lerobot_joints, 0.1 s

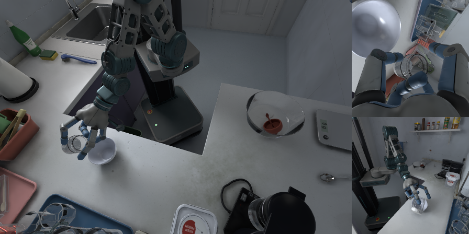R joints 4 60 15 136 7 -32 24, 412 -474 935, 29 -83 -48, -13 -53 84, 59, tips 0 -36 156, 70 0 157, 0 41 159, 23 0 98. Torso joints 538. Camera 786 -218 1450, -50 17 -85, 44 90 -8
{"j1.pos": 3.6, "j2.pos": 60.3, "j3.pos": 14.6, "j4.pos": 136.2, "j5.pos": 7.0, "j6.pos": -31.6, "j7.pos": 24.1, "grip.pos": 37, "thumb_x.pos": 0.0, "thumb_y.pos": -36.4, "thumb_z.pos": 156.5, "index_x.pos": 69.9, "index_y.pos": 0.0, "index_z.pos": 157.1, "middle_x.pos": 0.0, "middle_y.pos": 41.2, "middle_z.pos": 158.5, "ring_x.pos": 23.4, "ring_y.pos": 0.0, "ring_z.pos": 98.4, "t1.pos": 537.6}

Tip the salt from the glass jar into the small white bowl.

{"j1.pos": 2.1, "j2.pos": 60.9, "j3.pos": 18.1, "j4.pos": 134.7, "j5.pos": 11.9, "j6.pos": -35.7, "j7.pos": 27.2, "grip.pos": 27, "thumb_x.pos": 0.0, "thumb_y.pos": -25.6, "thumb_z.pos": 153.1, "index_x.pos": 70.0, "index_y.pos": 0.0, "index_z.pos": 157.0, "middle_x.pos": 0.0, "middle_y.pos": 25.6, "middle_z.pos": 154.1, "ring_x.pos": 23.4, "ring_y.pos": 0.0, "ring_z.pos": 98.3, "t1.pos": 537.7}
